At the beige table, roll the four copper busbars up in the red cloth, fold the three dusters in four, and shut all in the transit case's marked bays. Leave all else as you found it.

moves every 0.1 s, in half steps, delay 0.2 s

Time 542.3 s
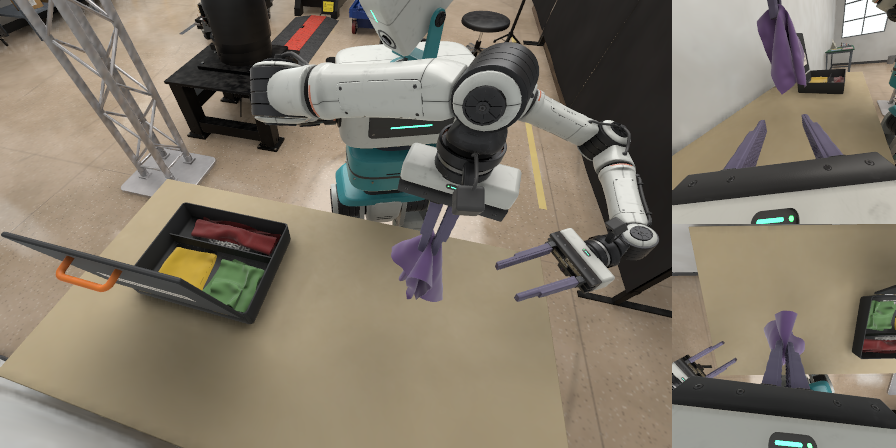C552 R532603316500600501409500542007e474558357 L585649324405525479478500598066e666625411

R502490501499476502500 L484498502499496504500e497512508
R502492501499476502500e506492506 L487498501498496503500e497514508
R503490499500476500500e506492506 L487498501498496503500e497514508
R503490499500478500500e505496503 L487498501499496504503e496514507
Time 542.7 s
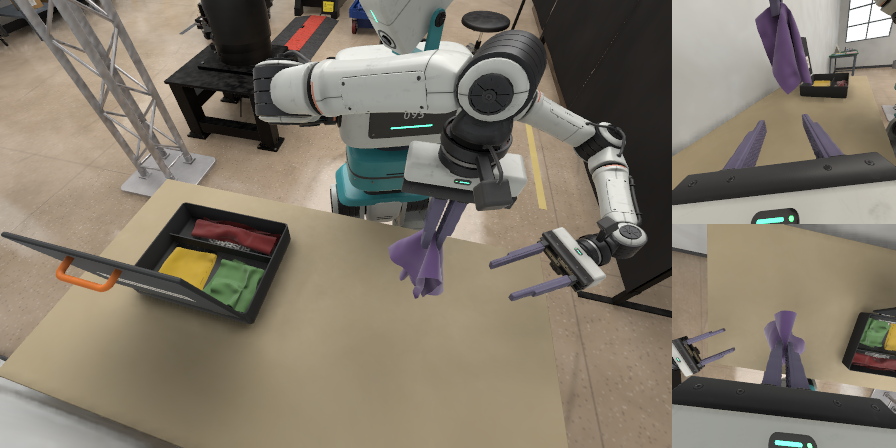C552 R532600316500600501402499521007e475558357 L582649324405521476475499597067e666627413

R502492501500482500500e502494504 L487500501499498504500e497512505
R502494501500484500500e503494507 L490500501e498512503
R502496501500488500500 L496500499499498502500
R500498500500494500500 L497500501
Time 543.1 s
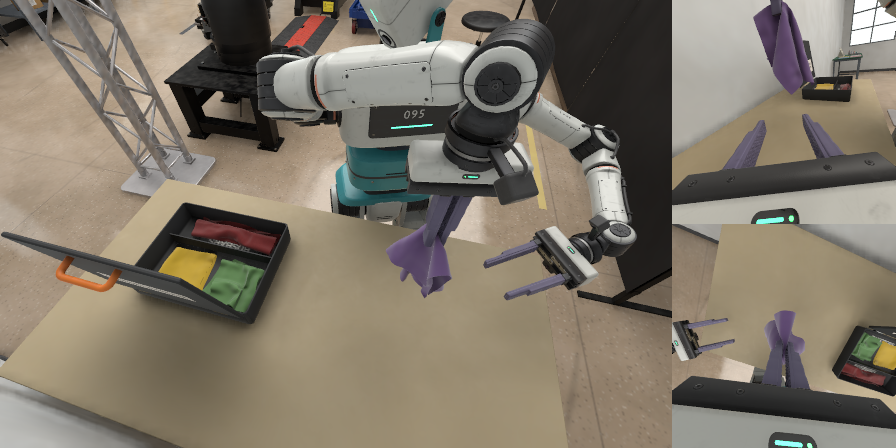C552 R532598316499600500400499504007e476557358 L579649324405518473473500596070e665630414

hold
hold
R500500500
hold
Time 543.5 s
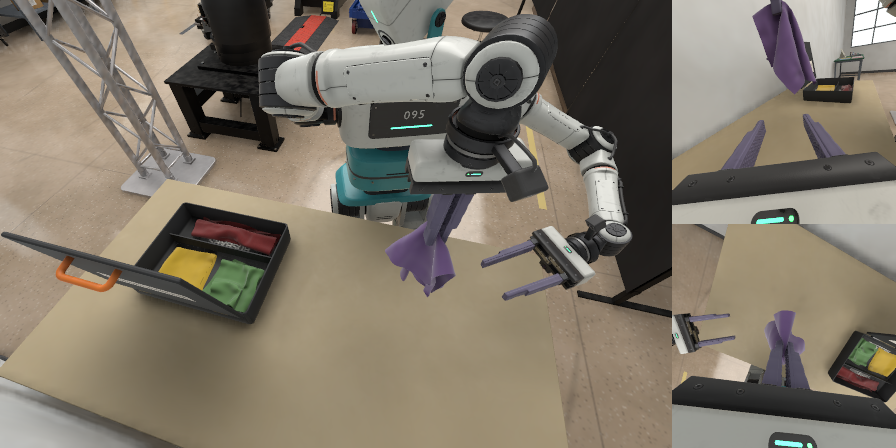C552 R533598316500600500400500498007e477556358 L578649324405517472472500596070e665631415

hold
hold
hold
hold
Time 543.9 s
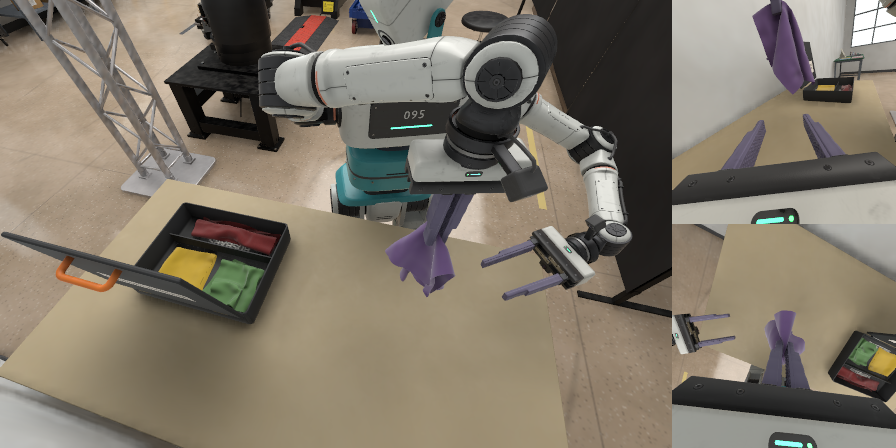C552 R533598316500600500400500499007e477556358 L578649324405517472472500596070e665631415

hold
hold
hold
hold
hold
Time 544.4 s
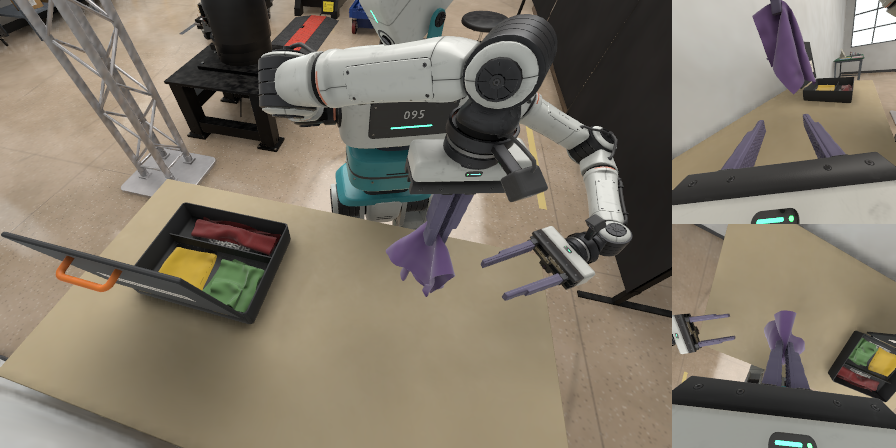C552 R533598316500600500400500499007e477556358 L578649324405517472472500596070e665631415

hold
hold
hold
R500500500500498500500
R500498500500494500500 L497498501499500502497
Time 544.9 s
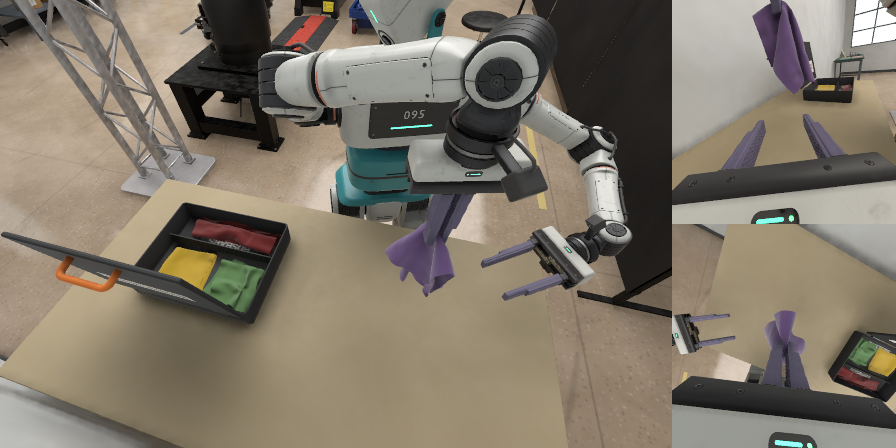C552 R533598316500600500400500499007e477556358 L578649324405517472472500596070e665631415

R500498500500490500500 L494498501499500504497
R500498500500486500500 L494496501499500504500e494514501
R500498500500480500500 L492496502499502504500e492518502
R502498501500476500500e502496504 L489494502498502506497e490520501
